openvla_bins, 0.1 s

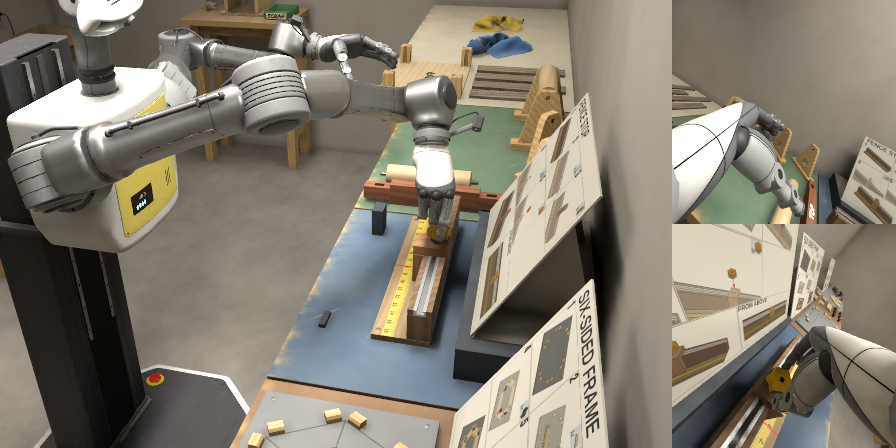R 185 7 1263, 1 87 49, -6 49 -87, 24, tips 14 23 134, 16 78 135, 7 49 68, -11 46 60. L 82 -367 1634, 55 69 -47, -84 45 -31, 104, tips 9 10 133, 25 -112 135, 6 -113 135, -11 -113 131. Base. Camera 750, -2 -87 -49

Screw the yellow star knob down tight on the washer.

129 128 128 127 98 109 62 128 127 128 128 129 128 128 128 128 128 128 128 128 128 128 128 128 128 255 128 128 128 128 128 128 128 128 128 128 128 128 128 128 128
